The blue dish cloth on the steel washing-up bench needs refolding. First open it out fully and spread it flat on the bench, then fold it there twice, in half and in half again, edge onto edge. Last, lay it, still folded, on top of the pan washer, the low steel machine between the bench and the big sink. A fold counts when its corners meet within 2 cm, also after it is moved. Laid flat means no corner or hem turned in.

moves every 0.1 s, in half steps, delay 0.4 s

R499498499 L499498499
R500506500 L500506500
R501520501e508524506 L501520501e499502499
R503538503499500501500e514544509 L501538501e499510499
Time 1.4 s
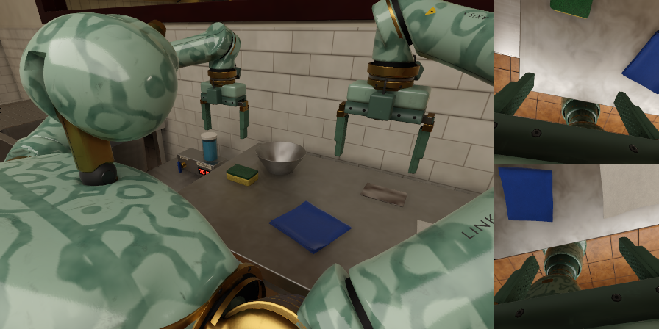C527 R553557362500600501582500442110e569521294 L483569431500600501582501443110e414531423

R503550503e517552509 L503550503499500501500e497524503
R500548503e517550506 L500550503e496528507
R497538497e514546506 L497538500e496526507
R496534496e513544504 L497532497e497526506
R497534497e513544504 L499534496e496528507
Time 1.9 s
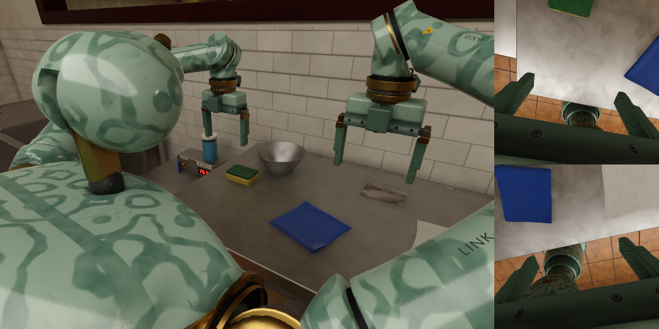C527 R554563362499600500582501443110e571526295 L484575432499600500582501443110e414532423

R499528499e510540504 L499528496e496524504
R499512496501500499500e504526501 L497510497501500499500e496510499
R496500493e501510499 L496498496
hold
hold
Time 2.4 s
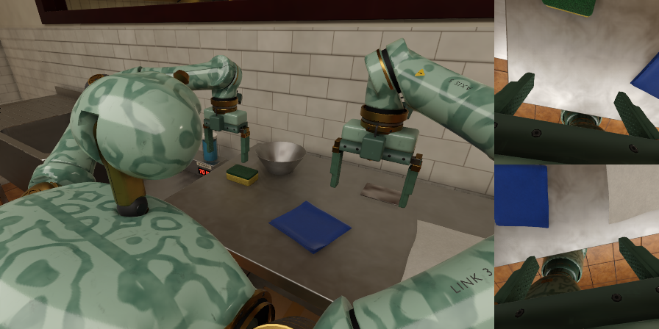C527 R554574362499600500582501443110e575539296 L484587432499600500582501443110e413540425

R501502501
R500502503500500500467 L500502500500500500467
R481512521503492500500 L499506501503504497500
R458528549507482499460 L496514501507510493460
R445538567509478497466 L494522506509514492466
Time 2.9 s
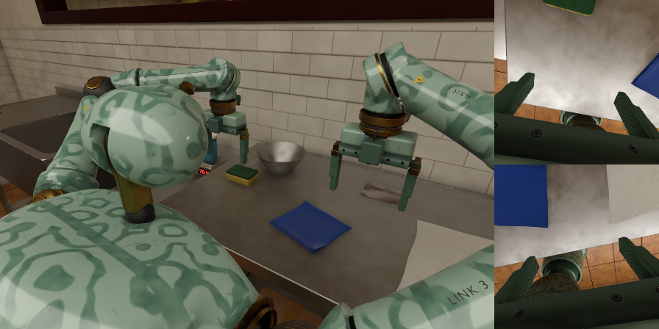C527 R553575362500600501582500443110e575542296 L483587431500600501582501443110e412541425

R441540571509476497460 L494522506509514492460
R444542568510476499477 L494520503509514492477
R445546567510478499500 L494520503509514492500
R448550567510478499500 L494520503509512492500
R451554567511480497500 L494518503507512493500
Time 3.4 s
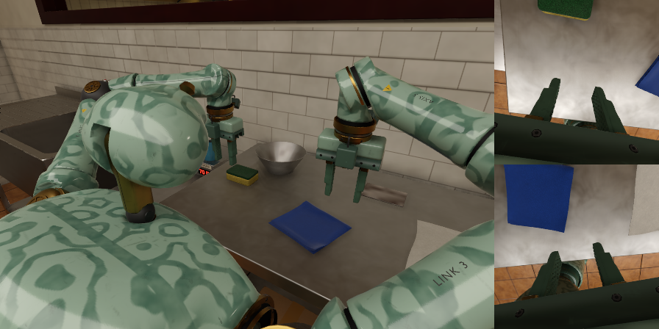C527 R544582373501600505589501454032e575544305 L483591432505600506577500437031e409544427

R454556564510482496500 L497516503507512493500
R454558561509480497500 L497516503506512492500
R452560563509480497500 L494516503506512492500
R455558563510482496500 L494516503507510493500
R470540543509488497500 L496512501504508496500
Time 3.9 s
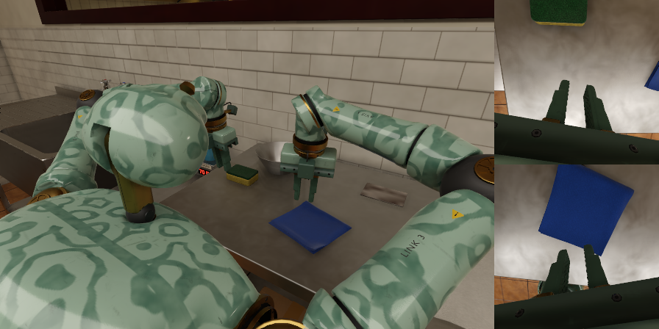C527 R530595392502599514596502473022e571549324 L481596433513598513569500427021e403550430

R488516517504494499500
R499502501
hold
hold
R504514499500502500500
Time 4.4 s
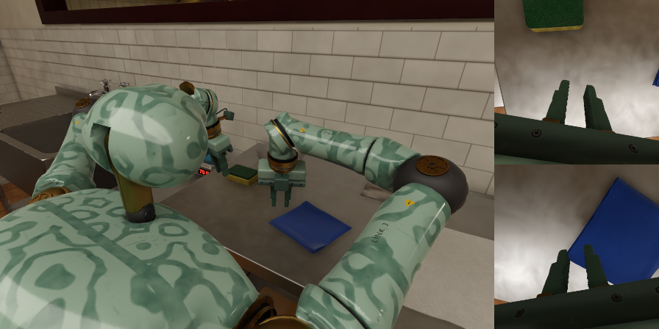C527 R520609406502598520599500488022e564556339 L480601435520597516562500421021e398556431

R510534496500504500500
R513542496
R511540497500502500500
R504536496
R500532497
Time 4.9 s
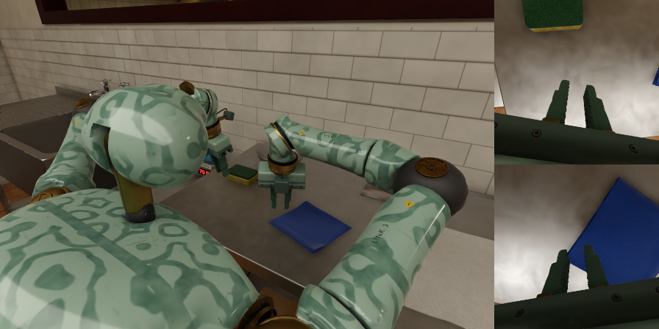C527 R520612406503598520599500487022e565557340 L480600434520597516562500421021e398556431

R500520497
hold
hold
hold
R501510499
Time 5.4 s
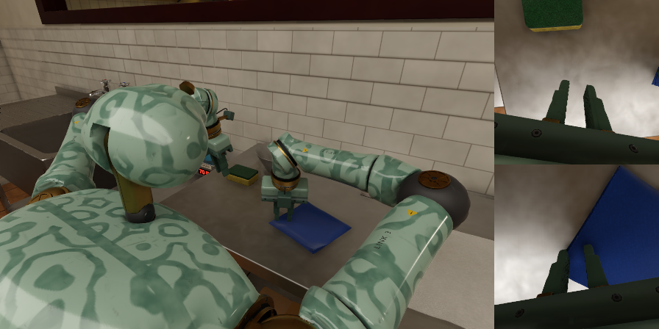C527 R522620406503598521599500486021e567563340 L480600434520597516562500421021e398556431

R500504500499500499493
R500504500
R501504501499500499494
hold
R501504501499502499495
R501504504
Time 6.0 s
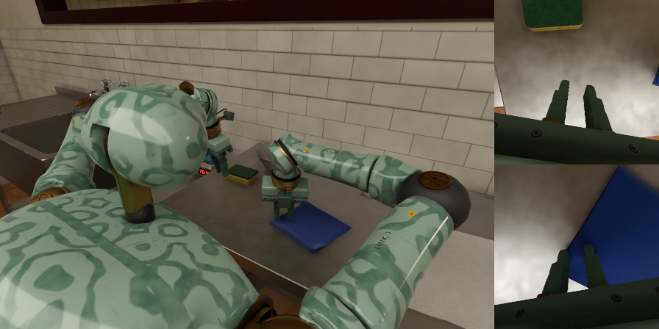C527 R522620406502598521599500486015e567563339 L480600434520597516562500421021e398556432

R501504504501500499500
hold
R501502499
R504494499
R510484496
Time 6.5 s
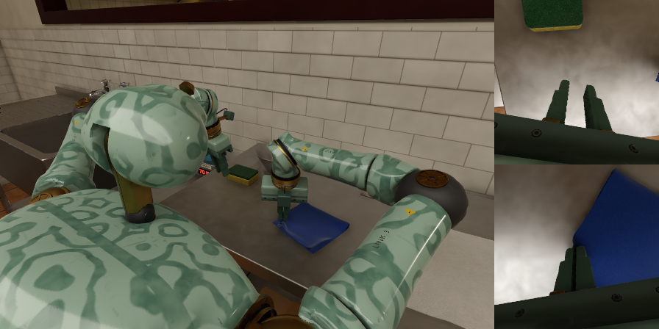C527 R523620407503598520599500485002e566563340 L480600434520597516562500421021e398556431

R517468492
R520458489
R514470495
hold
R500498500 L500500500
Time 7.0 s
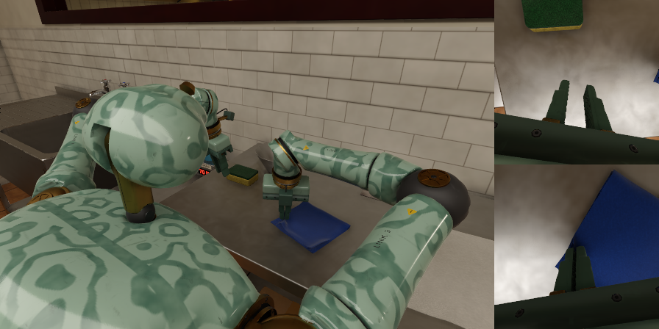C527 R524619407503598520599500485002e567562339 L480601434520597516562500421021e398556432

hold
hold
hold
R516496490506516509500 L533508476
R531492481512532519500 L564516454
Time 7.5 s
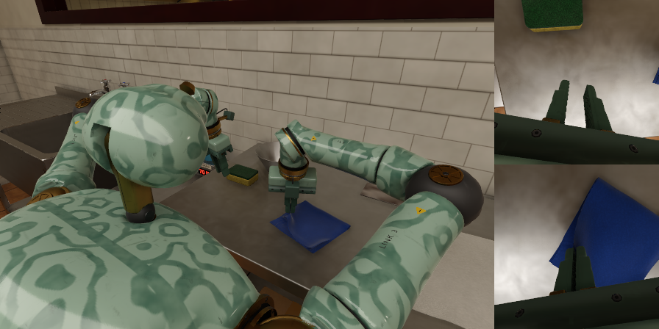C527 R527613405503598520599500486002e568559336 L480600434520597516562500421021e398556431

R540490475515536524500 L580518445
R539490477515536524500 L577516445500502500500
R536490479515538521500 L573516446
R534492478514538520500 L574516447
R536490477514536523500 L574516447
R537490478514536523500 L576518446
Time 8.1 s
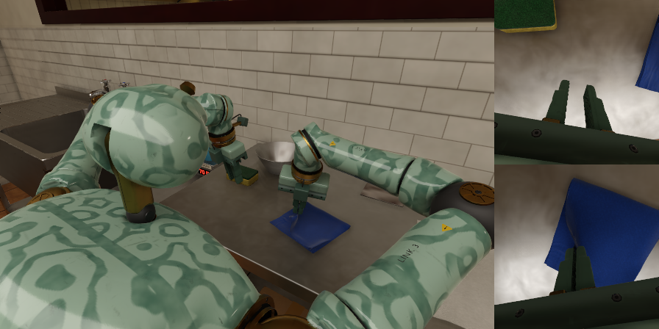C527 R533612402497596528594513467002e575563328 L492603426520597516562500421021e411553432

R536490479515536521500 L576518446501502499500
R533490479514534520500 L572516450
R520494486508522511500 L543508470499502499500
L511502492
R497500503500500500500
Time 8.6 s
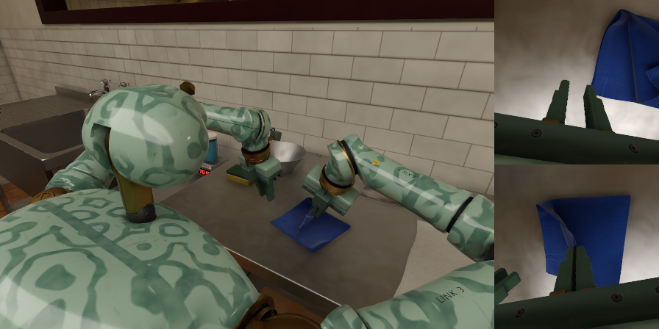C527 R543609396490589544572537441002e584570310 L513608412520597515561500421021e434552427

L499498501
hold
hold
hold
L494524491
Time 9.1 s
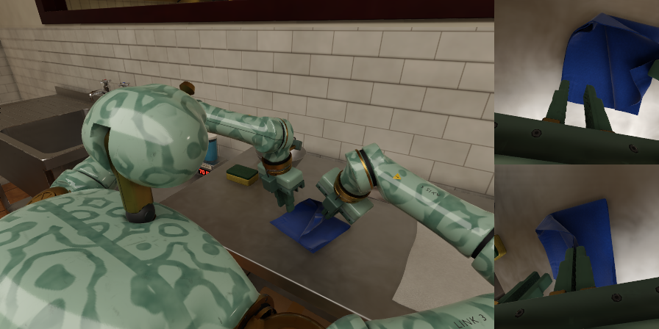C527 R547608394489585552557548433002e586574302 L523611405520597515560500420021e445553422

L490546484
L492548489
R499498499 L496538496
L499520499
hold
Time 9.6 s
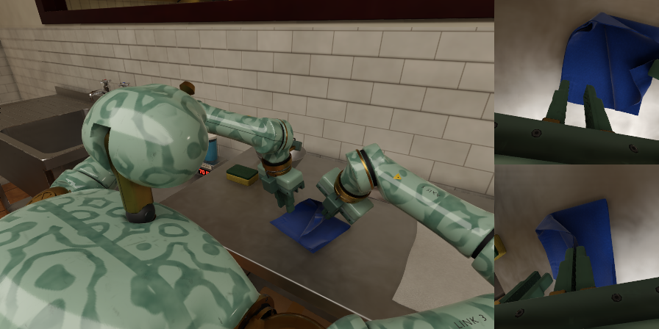C527 R547608393489585552557548433002e586574302 L523613404521597515560500420021e445554423

hold
L499504499
L499508499
hold
hold
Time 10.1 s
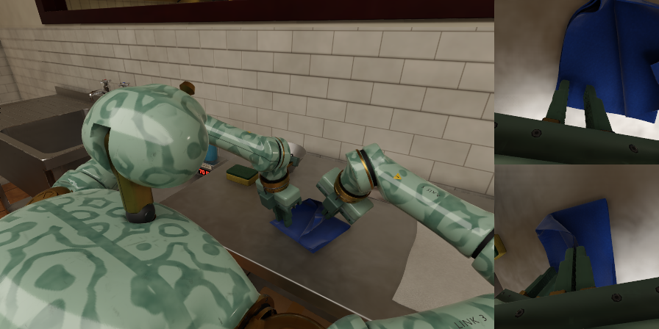C527 R547608393489585552557548433002e586574302 L522621403521597515560500420021e446558424

L500504500
L500504500500500500492
hold
L500502500500500500490
L503502500
L503504500500500500495
L501504501500500500495
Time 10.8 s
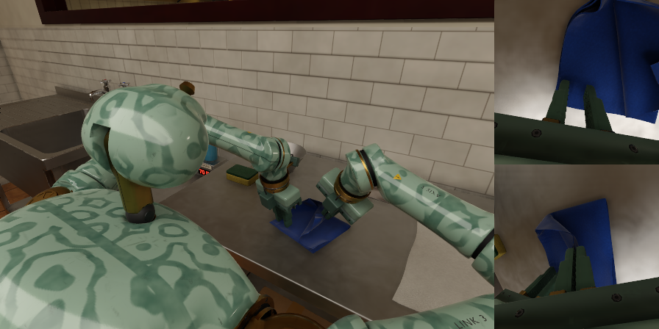C527 R547608393489585552557548433002e586574302 L522621403521597516560500420020e446558424

L501502501
hold
L501500501
L501492501
L501482501
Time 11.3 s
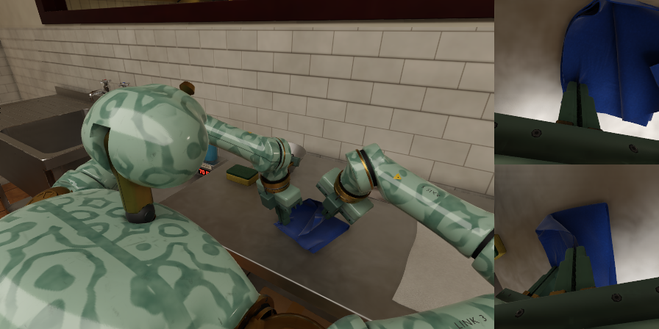C527 R547608393489585552557548433002e586574302 L523621403521597516560500420003e446558424

L500464500
L499452499
L499466499
hold
L500498500
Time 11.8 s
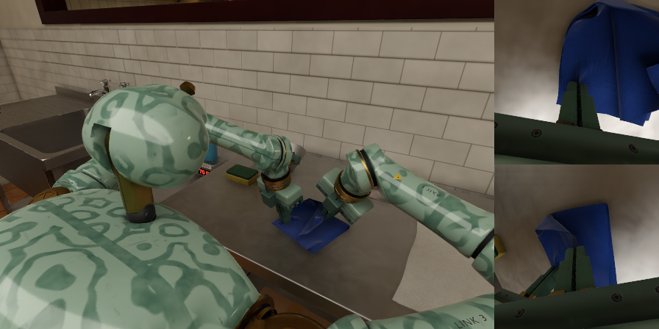C527 R547608393489585551557548433002e586574302 L523619404521597516560500420002e446557423

hold
hold
hold
R520470495500516511500 L504466510506494494500
R540442489501530521500 L510430519510486490500
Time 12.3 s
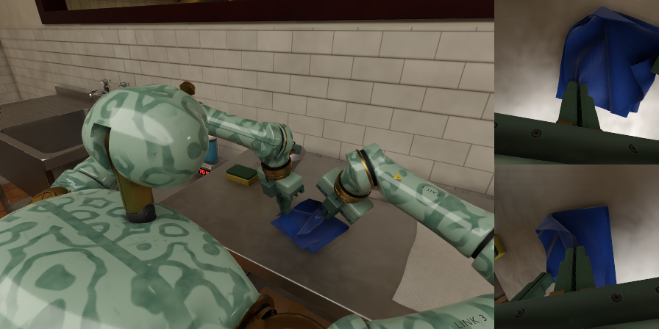C527 R547608393489585551557548433002e586574302 L523613404521597516560500420002e445553422

R544430485500534523500 L512418519511484489500
R543432487500534523500 L511420520513484487500
R543434489500534523500 L511422523513484487500
R545432489500536523500 L512420521513484487500
R545432489501536524500 L511420520513484487500
R544434491502534523500 L512422521513484487500
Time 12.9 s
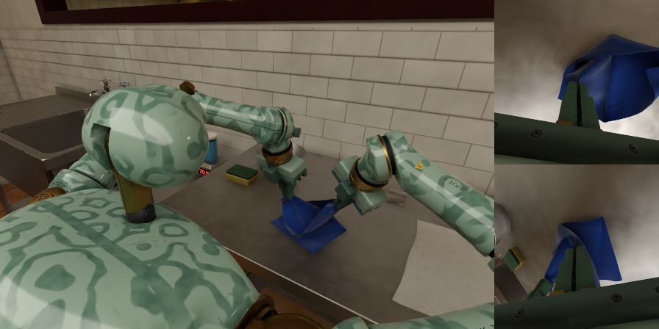C527 R554598391488583554538554425002e586572298 L525600407525594523566501425002e444546419

R545438498501534521500 L517426529513484487500
R545440509501534521500 L519430534513484487500
R549440525507534518500 L526432547516490488500
R556442538514534512500 L533432560516496488500
R559448552518532507500 L538438569514498489500
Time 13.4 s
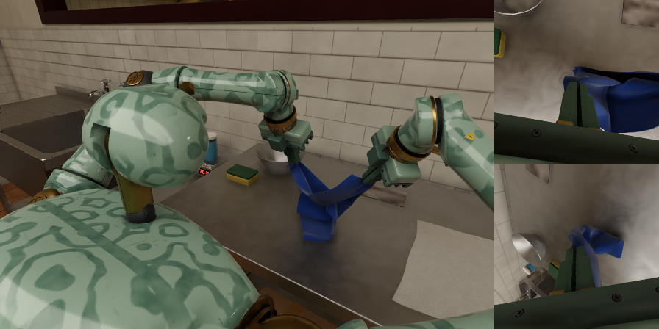C527 R567579389488580558498559419002e586568293 L528579413531587539577501437002e442536412

R557452565520530506500 L544446574516500490500
R558454572520530506500 L547450580517500489500
R557456573520530506500 L547450580516500488500
R551460567518528505500 L544452571514502489500
R547464560517526503500 L541456566516502490500
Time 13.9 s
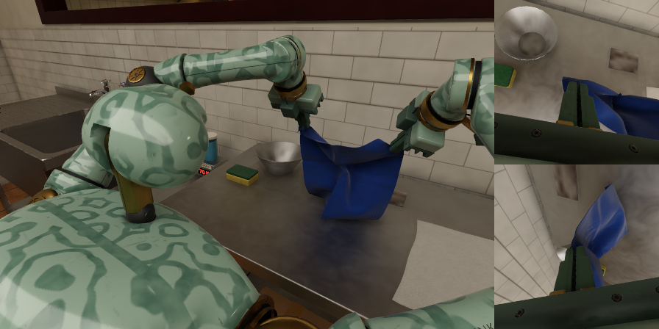C527 R581563396495573568464562430002e584563299 L536560428536578552583500444002e447534407

R536472543513520502500 L530468549511500492500
R517486520507510499500 L512486521
hold
L500496500
L500498500503500500500
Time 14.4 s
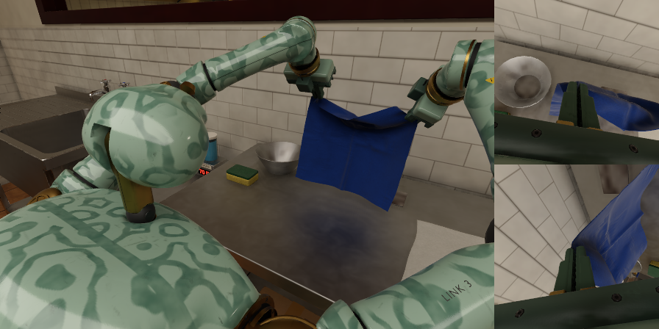C527 R597552415510562578444568453002e580559314 L548547448542567561582500443002e461541400

hold
hold
hold
hold
R499498499
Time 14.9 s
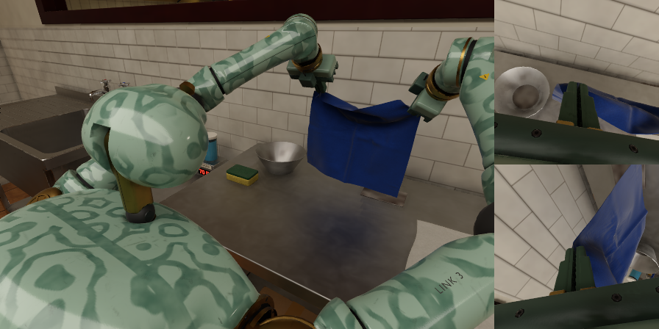C527 R599550418514559580442570458002e579559316 L550546451543565563583500444002e465543397

R497496497 L499498496
hold
hold
hold
hold
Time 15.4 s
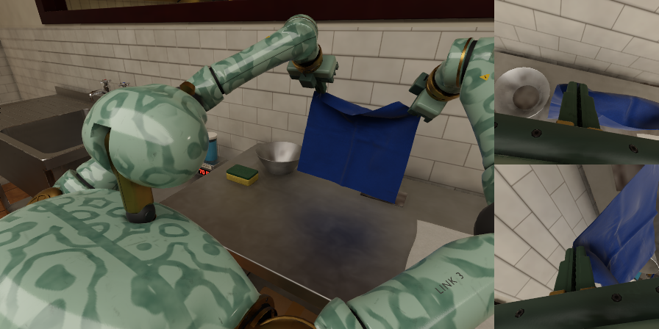C527 R599550418513559579442570458002e579559316 L550546451543564563583500444002e465543397

hold
hold
hold
hold
hold
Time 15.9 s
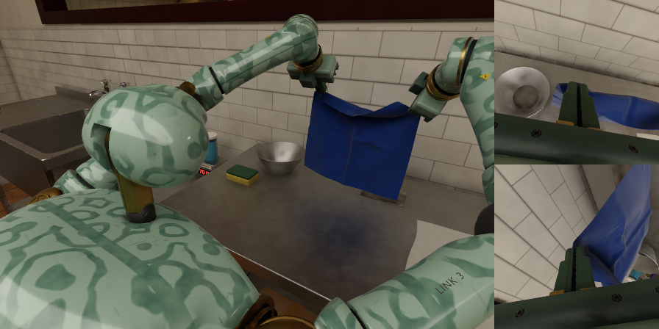C527 R599550417513559579442570458002e579559315 L550546451543564563583500444002e464542397

hold
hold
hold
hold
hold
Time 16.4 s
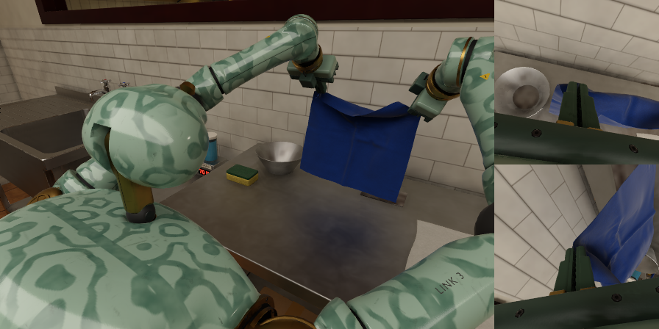C527 R599550417513559579442570458002e579559315 L550546451543564563583500444002e464542397

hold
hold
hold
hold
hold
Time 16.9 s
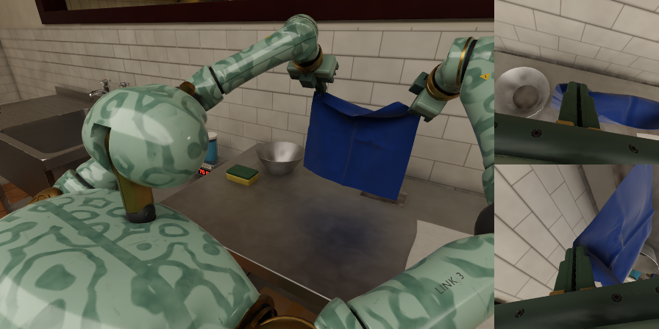C527 R599550417513559579442570458002e579559315 L550546451543564563583500444002e464542397

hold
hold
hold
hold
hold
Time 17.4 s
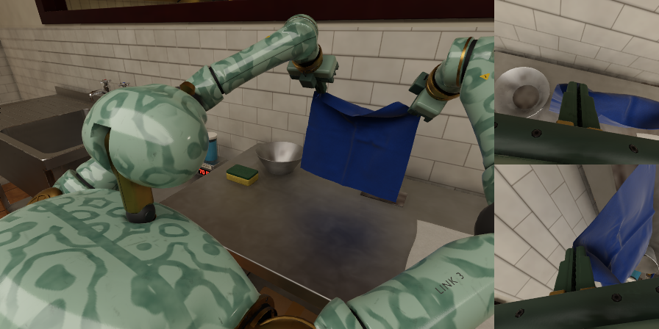C527 R599550417513559579442570458002e579559315 L550546451543564563583500444002e464542397

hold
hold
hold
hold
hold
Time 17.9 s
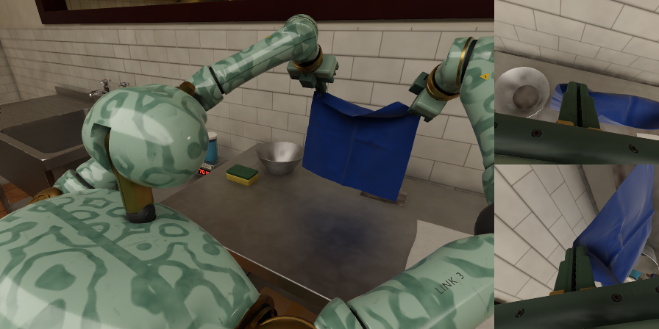C527 R599550417513559579442570458002e579559315 L550546451543564563583500444002e464542397

R497522494 L496522496
R492544486 L489544489
R481542474496496499500 L479544476496500501500
R471530459490492498500 L468532458491500506500e456480526
R464520448489490497500 L463522450491500506500
R463518447487490496500 L464518448491500506500
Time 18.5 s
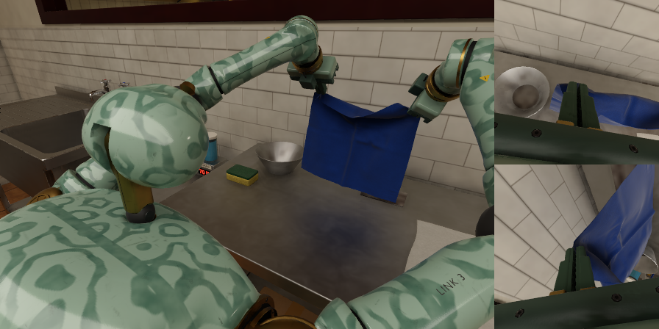C527 R599552417514559579442570458002e580560314 L550547450543564563583500444002e462542400

R465522450487492496500 L465522450490500507500
R467524451487490496500 L465524450490500507500
R464528448486488497500 L463530447490500507500
R464534448486488497500 L463536447489500508500
R464546448485484496500 L463550447487500510500
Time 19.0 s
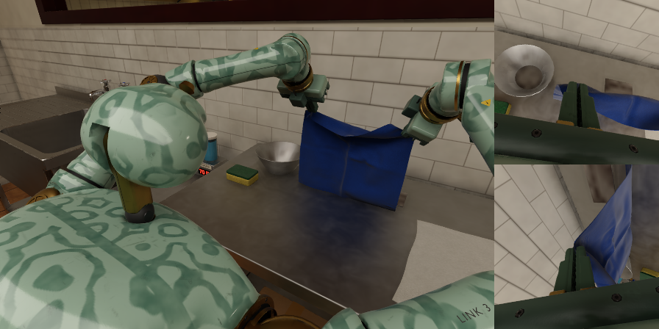C527 R591561406511565576447568449002e584564303 L542556440541569560583500444002e450538408

R463560447483478494500 L461566443487500510500
R464566448483476494500 L461572443486500511500
R464568448480476494500 L461574443484500510500
R465566450480478494500 L461574446484500510500
R465566450483478494500 L461576446486500511500
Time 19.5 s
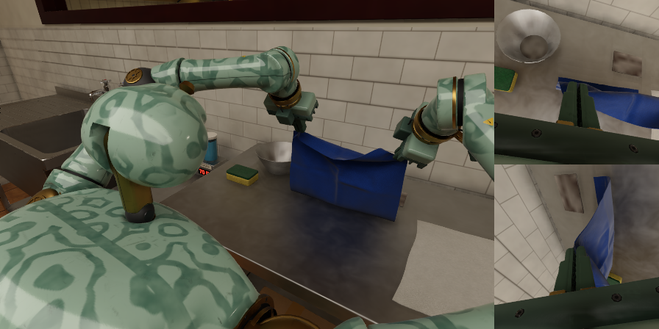C527 R582571392506573568457563436002e586566293 L532567426536577553582500443002e442535411

R464568448483476494500 L463574447486500511500
R464568448483478494500 L464574446487500510500
R464566448483478494500 L463576444486500508500
R465564450483478494500 L461572446484500510500
R467560451482476493500 L463566450486500511500
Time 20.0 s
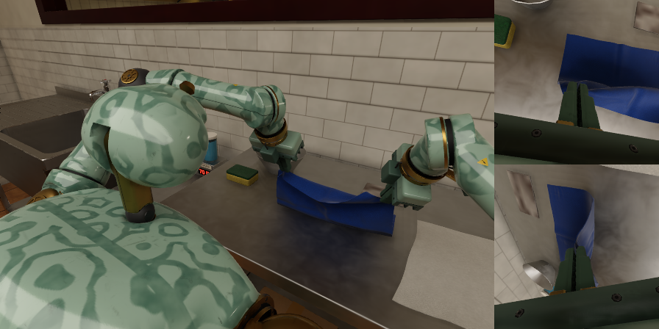C527 R572590379498583555477553419002e586572283 L522588411529586542582500443002e439536414

R470552454483476491500 L467560454486500511500
R472546457485476490500 L470556457484500510500
R472540463487476490500 L472550460486500511500
R476536470490484493500 L478540469490500507500
R485528479 L485530479
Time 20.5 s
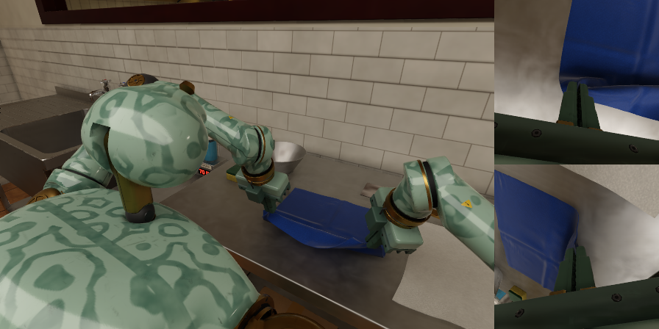C527 R562608365493591540499540409002e586577276 L512608396521593531582500443002e441539416

R492514489 L492516489499500501500
hold
R499500499
hold
R500498500500500500510 L500502500500500500508
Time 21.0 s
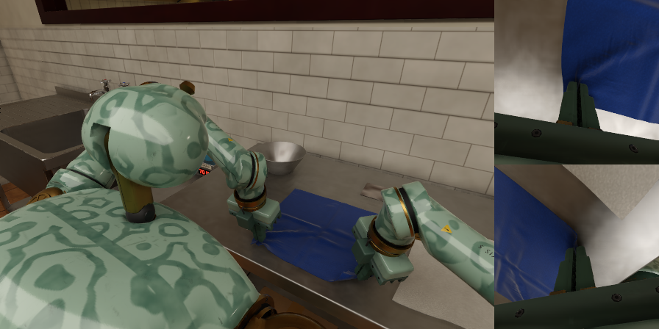C527 R556619356494595530517531406002e585579273 L506621387515596521582500443002e444543417

R501498499501500499507 L497502503
R500496497501500499516 L493502504500500500517
R499494496 L491502506
R500494497500500500506 L493502507500500500507
R501486499 L494502506
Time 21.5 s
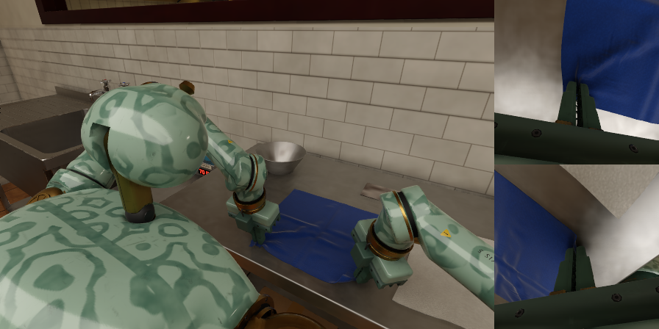C527 R556620355494595530517531406012e585579273 L505621386515597521582500443010e444543417

R500474500497500500500 L496502504
R497462508494500497500
R496454515490500496493e506468544 L497502503
R497460520480500491500e505454568
R497470520472500485489
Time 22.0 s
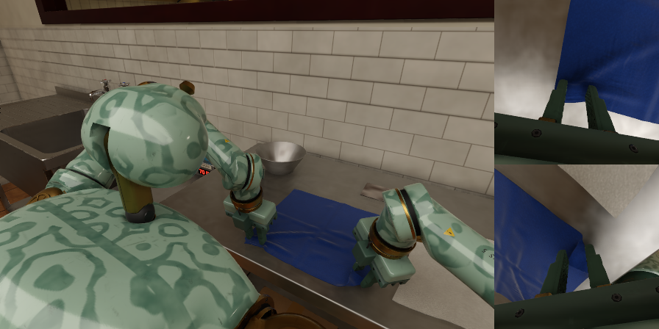C527 R556617354494595530517531406025e585579272 L504621387515597521582500443026e442543418

R495476521468502484500
R495478521469502485500
R497486514482500490500
R499494504
hold
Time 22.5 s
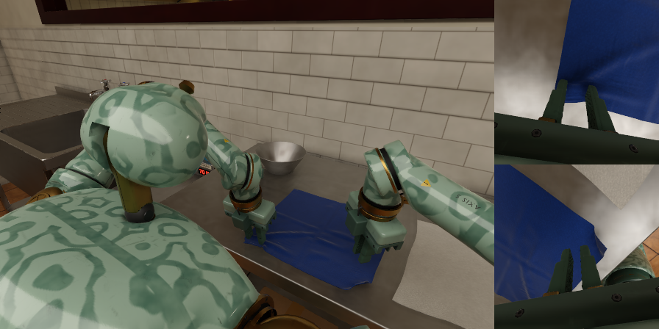C527 R555607359502599513518512402012e586569287 L503621388515597521582500443027e442543418

hold
R494534503500500494488
R489566503499500490500
R490562501499500493500
R494544500
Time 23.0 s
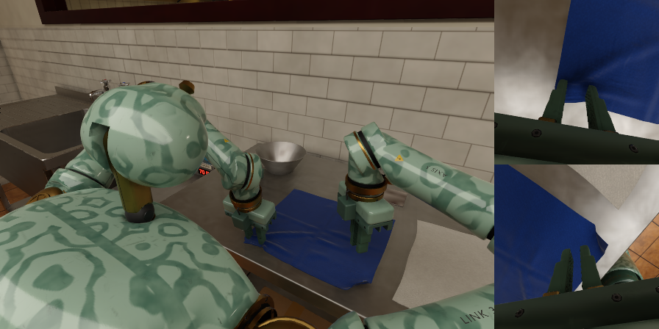C527 R555605361508600501518500402012e584562298 L503621388515597521582500443027e442543418

R499534499501500499500
R500528500
R500516500
hold
hold
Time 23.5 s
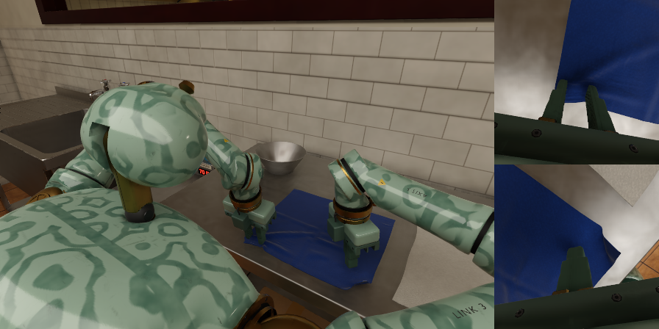C527 R553618362514599500518498402000e585567302 L503621388515597521582500443027e442543418

R500502489500500500520
R503502480500500500540
R505502476
R503502477499500501520
R503502477
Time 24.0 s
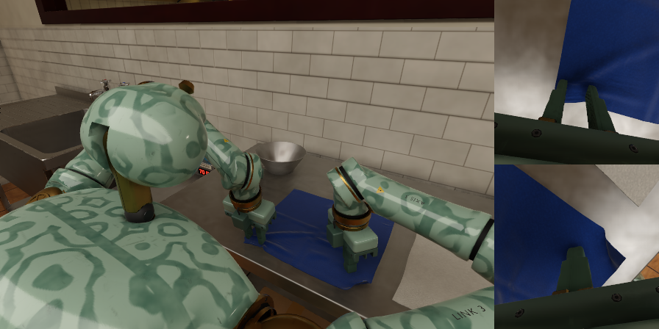C527 R553621362514599501518499402000e586569301 L503621388515597521582500443027e442543418

R505504476499500499520
R503502475
R503504477497500500500
R503502483
R503502489
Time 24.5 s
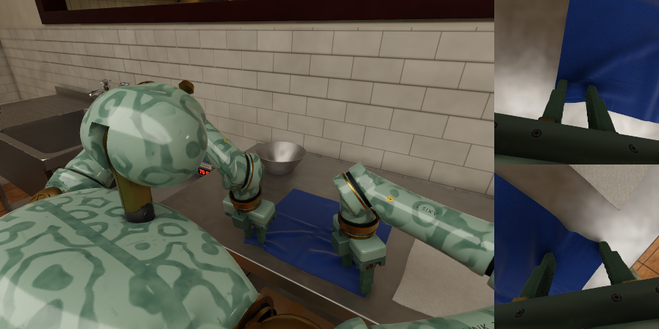C527 R554621356514599502518499402074e586570295 L503621388515597521582500443027e442543418

hold
hold
R500476500 L500474500
R501448504497496500488 L504448499
R505436523501482499500 L509446494497500503500
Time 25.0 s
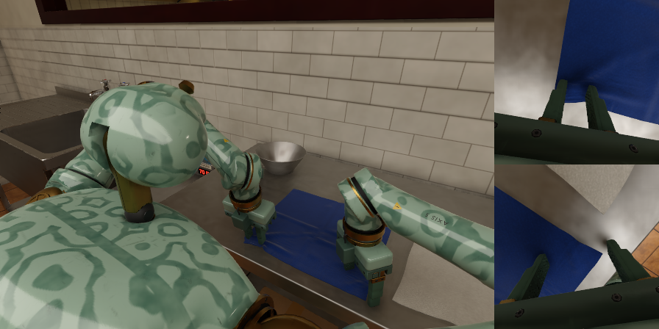C527 R555621352514599502518499402080e587571290 L503621388515597521582500443027e442543418

R511438543504464496485 L513458490493500504500
R517444558503454494500 L519468490493500504500
R517448567503450494486 L520472489491500506500
R517448570506446494500 L523472486491500506500
R519448568506446494485 L523472486491500506500
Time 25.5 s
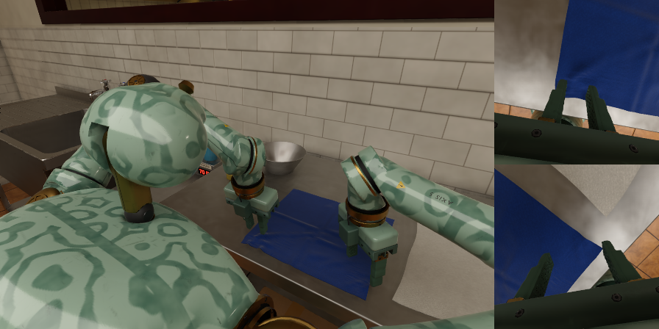C527 R556610355514599504528500404055e586566292 L505612387513597519582500443027e440539416

R520446567506448494500 L523472486491500506500
R516450562506450494500 L520474486491500506500
R509470538504468496500 L511484492
hold
hold
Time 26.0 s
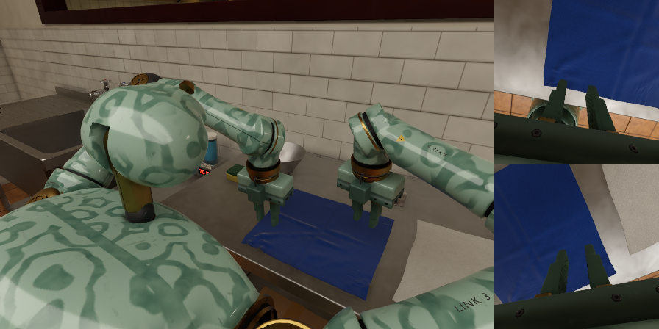C527 R561596374514598514570500429024e582557301 L511604384508599511583500444027e444538413

hold
hold
hold
hold
L500500500
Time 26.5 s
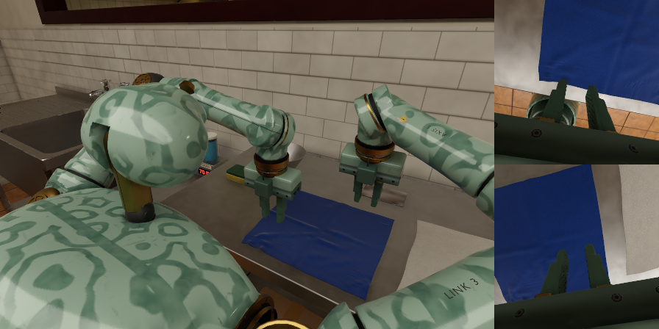C527 R563590381513597519582500443024e580554305 L513601382506599508582500443027e446537411

hold
R500498500
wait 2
R499522537507500496500 L510510487501500499500
R502544576516500490500 L524522476506500497500
R503552589517502489500 L532528472506502497500
R503550589517502489500 L530526471504502496500
R503548589517500489500 L529524469506500494500
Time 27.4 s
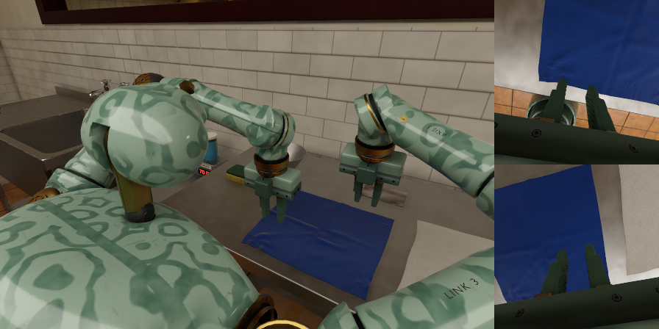C527 R563590381514597519582500443024e580554305 L513601382506599508583500444027e446538411

R503550589517500489500 L527526471506500494500
R503552589517500489500 L529528472504502496500
R501550582517500489500 L526528475504502496500
R500546561513500490500 L519530479
R499540534509500494500 L510532487503500497500
